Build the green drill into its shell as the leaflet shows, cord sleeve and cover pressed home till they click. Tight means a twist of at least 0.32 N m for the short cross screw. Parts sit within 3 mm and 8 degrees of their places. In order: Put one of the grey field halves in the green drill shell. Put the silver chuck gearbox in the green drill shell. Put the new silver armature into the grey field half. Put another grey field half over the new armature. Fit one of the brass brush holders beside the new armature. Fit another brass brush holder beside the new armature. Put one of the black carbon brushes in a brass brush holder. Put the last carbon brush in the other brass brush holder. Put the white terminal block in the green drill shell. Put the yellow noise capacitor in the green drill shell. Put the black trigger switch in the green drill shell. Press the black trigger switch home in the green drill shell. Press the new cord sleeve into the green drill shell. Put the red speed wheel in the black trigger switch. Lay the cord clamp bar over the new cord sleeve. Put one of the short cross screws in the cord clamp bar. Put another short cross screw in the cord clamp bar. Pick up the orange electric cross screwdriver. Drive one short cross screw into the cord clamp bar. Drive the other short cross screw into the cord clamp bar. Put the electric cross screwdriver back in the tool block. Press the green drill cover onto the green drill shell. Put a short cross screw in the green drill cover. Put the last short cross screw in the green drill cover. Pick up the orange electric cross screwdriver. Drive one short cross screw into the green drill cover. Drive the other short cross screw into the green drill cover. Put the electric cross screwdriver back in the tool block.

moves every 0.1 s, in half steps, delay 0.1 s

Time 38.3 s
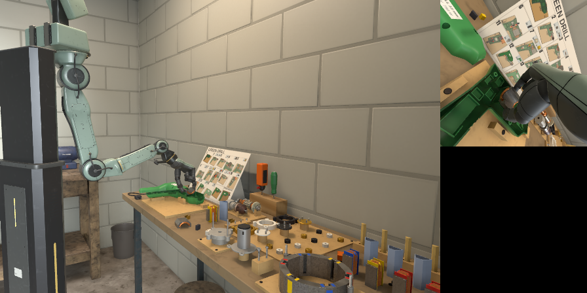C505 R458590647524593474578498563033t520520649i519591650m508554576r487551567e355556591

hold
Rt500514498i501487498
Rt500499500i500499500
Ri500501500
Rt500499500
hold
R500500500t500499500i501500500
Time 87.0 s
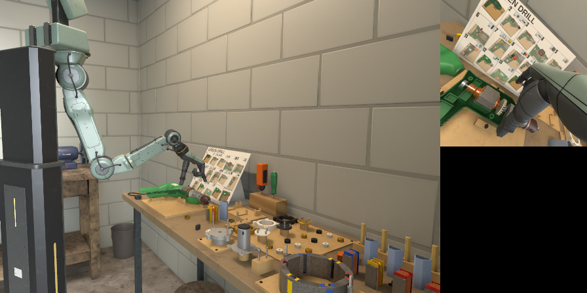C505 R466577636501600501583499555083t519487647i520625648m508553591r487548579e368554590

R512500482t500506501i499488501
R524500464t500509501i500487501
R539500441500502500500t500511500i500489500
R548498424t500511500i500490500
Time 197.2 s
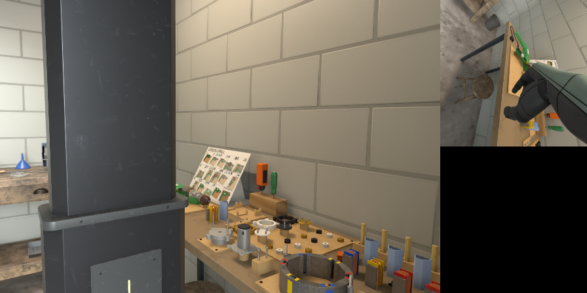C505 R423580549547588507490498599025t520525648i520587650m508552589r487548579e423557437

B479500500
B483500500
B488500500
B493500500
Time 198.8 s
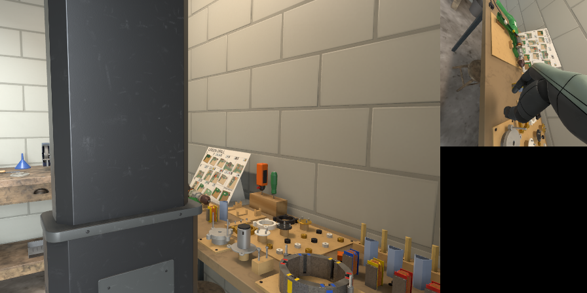C505 R466576527536593499510497599025t520525648i520587650m508552589r487548579e428557421

R603492468501514506500
R603494466501514506500
R605496465501514506500
R605496465501512506500
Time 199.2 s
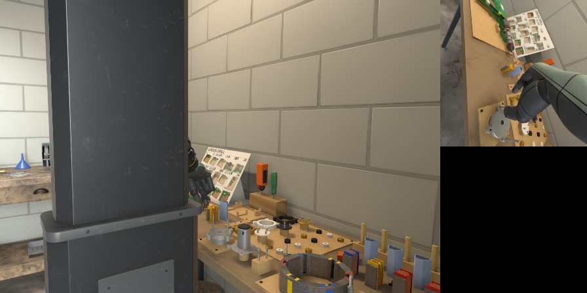C505 R488575520530595497521497598025t520525648i520587650m508552589r487548579e429557425

R605498465501512504500
R605500465501512504500
R605502465501510504500
R605504465502510502500
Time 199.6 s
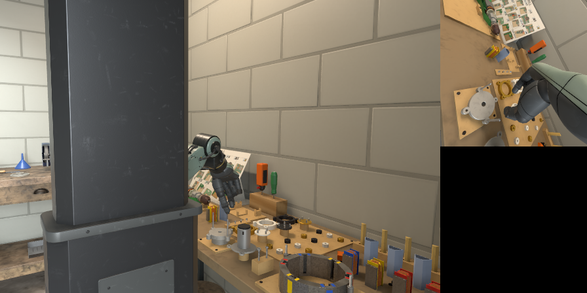C505 R511574512525597496529497596025t520525648i520587650m508552589r487548579e436557432

R605506465502510502500
R605506465500508502500
R603508464500506502500
R603510464502506502500
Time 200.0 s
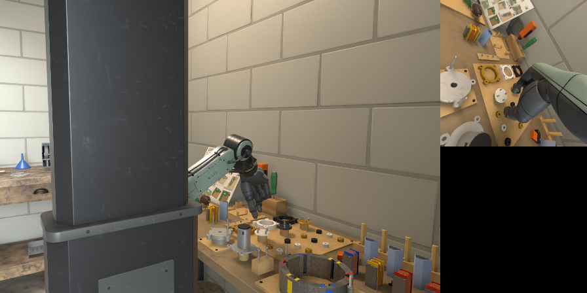C505 R535576504521598495536497593025t520525648i520587650m508552589r487548579e449555437

R603512464502506500500
R603514464500504500500
R601516464500504500500
R601514464
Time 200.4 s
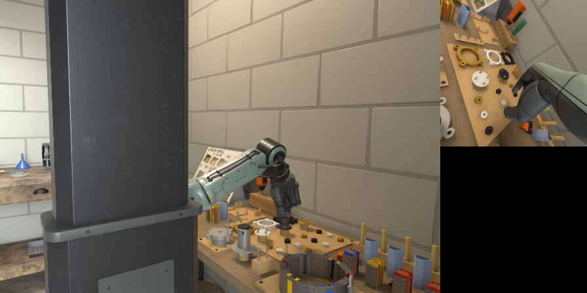C505 R558579496519598495539497592025t520525648i520587650m508552589r487548579e464550440

R601516464500504500500
R603516466
R599516467500502498500
R594514469500504498500
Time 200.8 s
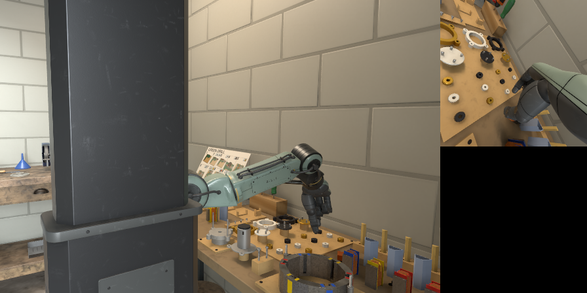C505 R581582488517598495541497591025t520525648i520587650m508552589r487548579e481542440

R575510475
R550506484500502500500
R526504493
R509500498500500498500
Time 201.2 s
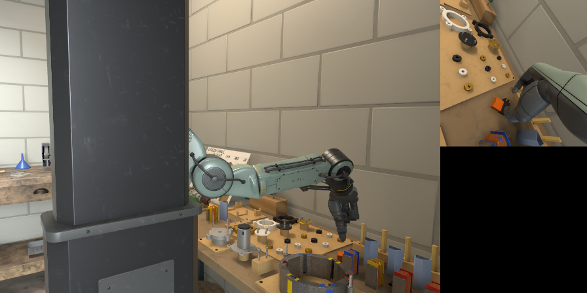C505 R598585482516599495543497590025t520525648i520587650m508552589r487548579e495532439

hold
R498500502
hold
hold
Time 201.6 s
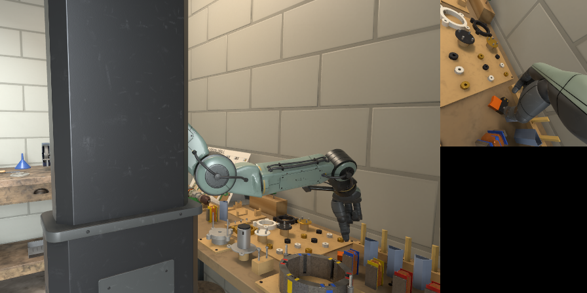C505 R599585481517598495543497590025t520525648i520587650m508552589r487548579e496532439

hold
R500512500
R500528500
R500546502500498500500
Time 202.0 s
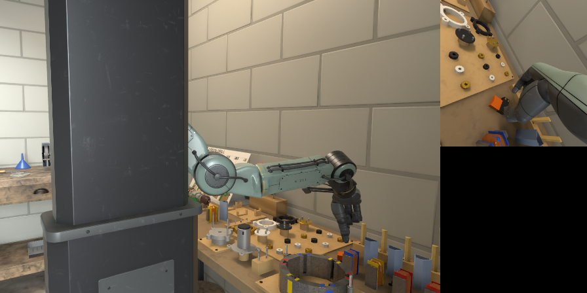C505 R599587482517598495543497590025t520525648i520587650m508552589r487548579e496532439

R500558502
R498556500
R500544500
R500530500
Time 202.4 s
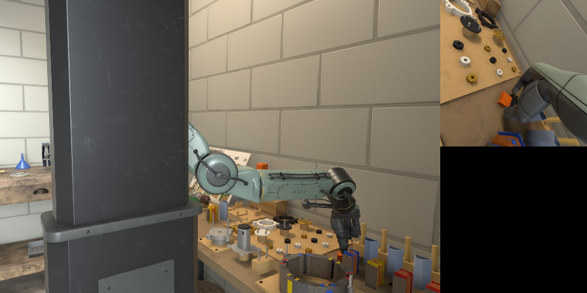C505 R599599482517598495543497590025t520525648i520587650m508552589r487548579e497531439

R500520500
R498510500
R500502500
hold
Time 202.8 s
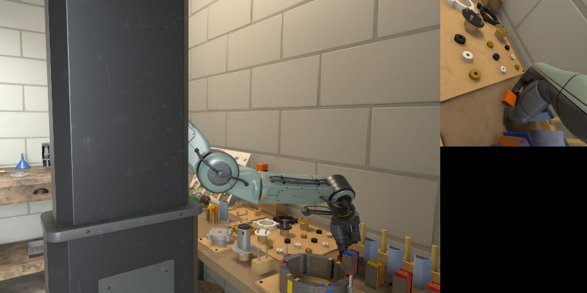C505 R599603482517598495543497590025t520525648i520587650m508552589r487548579e498530439

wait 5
R500498498
hold
hold
R500500500
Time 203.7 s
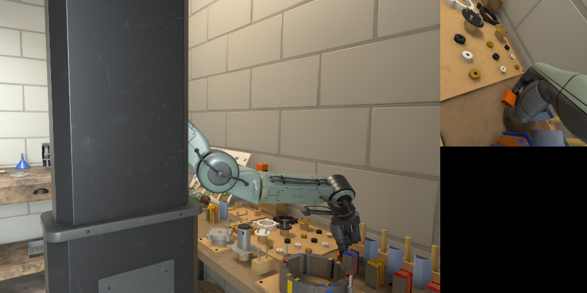C505 R599602482517598495543497590025t520525648i520587650m508552589r487548579e498530439

Rt500501501i500498500
Rt500504500i500495500
Rt500505500
Rt500505500i500495500
Ri501495500
Rt500503500i501495500
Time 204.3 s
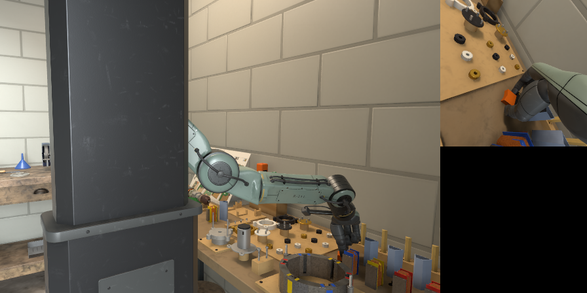C505 R599603482517598495543497590019t520530648i520583650m508552589r487548579e498530439

Rt499500500i500499500
Rt500506498i500494498m500500499r500500499
Rt501514496i501487496m500500496r500500497
Rt502519495i503482495r500500496
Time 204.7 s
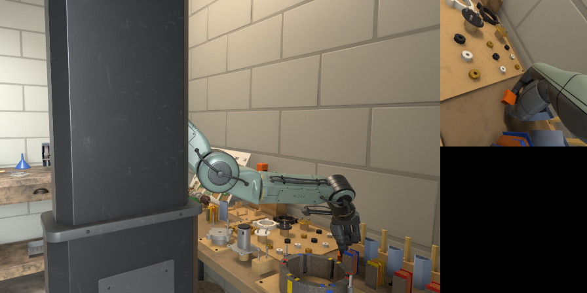C505 R599603482517598495543497590016t519531649i520580650m508552589r487548579e498530439

Rm500500496
Rm500500496r500500497
Ri502483495m500500496r500500497
Rm500500496r500500497
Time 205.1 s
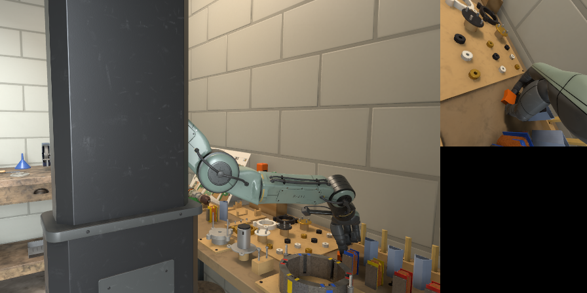C505 R599603482517598495543497590014t520532648i521579650m508553584r487549575e498530439

Rm500500496r500501497
R500498500m500500496r500501497
R495486503
R488472508m500501497r500501497
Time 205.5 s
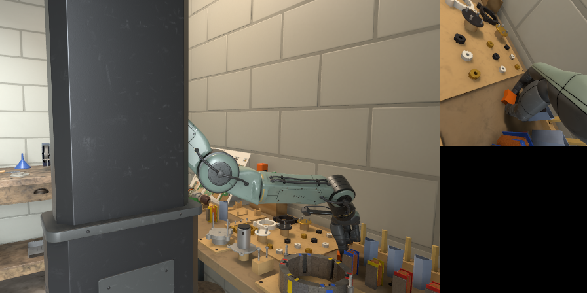C505 R599602482517598495543497590014t520532648i521579650m508553579r487549571e498530439

R466468526500498500500
R444472545500496500500
R426472560500496500500r500502499
R419470567500496500500
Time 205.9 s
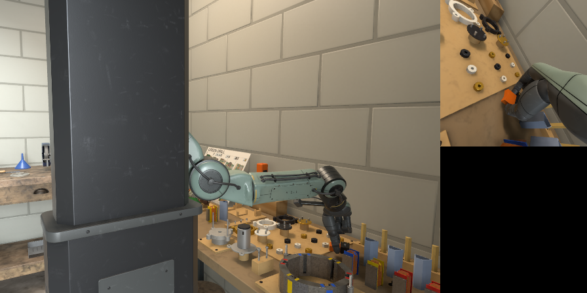C505 R592596487517598496541497591015t520532648i521579650m508554576r487550568e490536440

R417470566500496500500
R417470566
R417470566500496502500
R417470566500494502500
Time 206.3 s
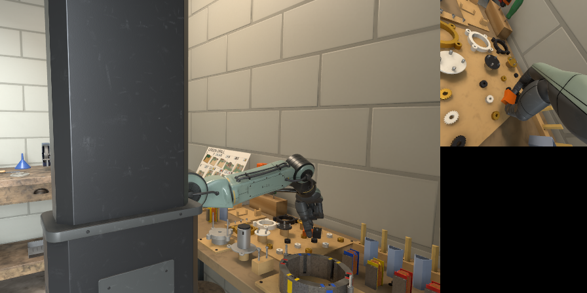C505 R574589502518598496539496592015t520532648i521579650m508554576r487552567e476544444

R417470566
R417470566502496502500
R417472566
R417474566500496500500
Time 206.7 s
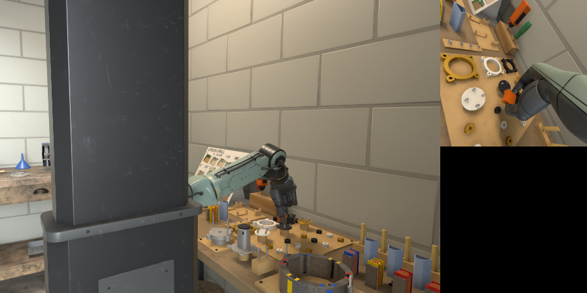C505 R555583517518598497536496593015t520532648i521579650m508554576r487552567e466548447

R417478566500494500500
R417482566
R416484568500496502500
R414488568
